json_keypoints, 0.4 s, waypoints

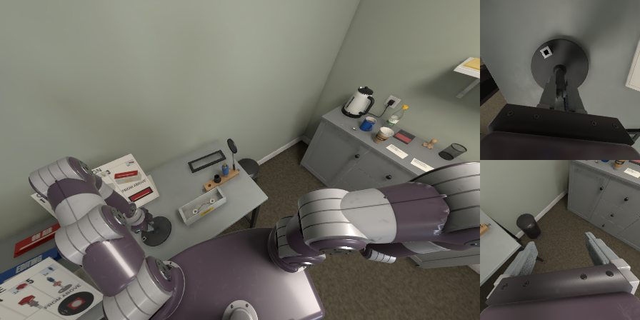R 144 -461 312, 66 -38 -64, -41 -90 10, 94. L 354 351 91, 1 0 -100, 100 4 1, 19. Base. Camera 15 -19 919, 59 -16 -79, -27 -96 0
{"right": {"points": [64.5, -415.5, 389.7, 167.8, -409.1, 306.4, 120.8, -512.3, 318.2]}, "left": {"points": [352.7, 350.7, 210.6, 373.2, 351.4, 90.8, 333.8, 349.7, 90.5]}, "base": [0.0, 0.0, 0.000]}

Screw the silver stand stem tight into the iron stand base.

{"right": {"points": [63.9, -415.8, 389.4, 167.3, -409.5, 306.3, 120.3, -512.6, 318.1]}, "left": {"points": [353.3, 350.3, 210.2, 361.6, 343.9, 90.3, 347.0, 357.7, 90.2]}, "base": [0.1, -0.2, 0.000]}
